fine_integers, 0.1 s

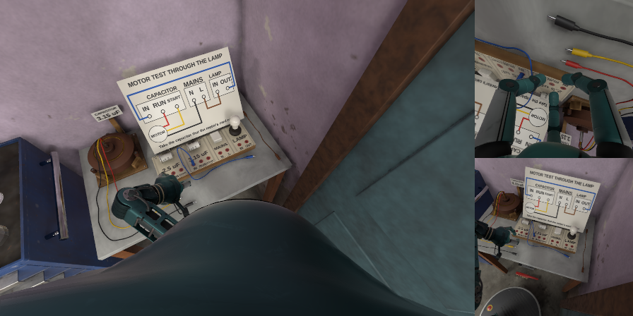R 380 257 78, 50 10 -86, -26 96 -4, 31, tips 0 -24 153, 21 12 152, -20 12 153. Camera 96 5 818, 49 4 -87, 8 -100 0
37966,25690,7777,-3543,25778,454,3105,0,-2408,15278,2076,1198,15237,-2029,1172,15285

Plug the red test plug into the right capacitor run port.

36218,27380,6966,-6624,25398,-2359,3147,0,-2466,15246,2079,1212,15232,-2034,1186,15281
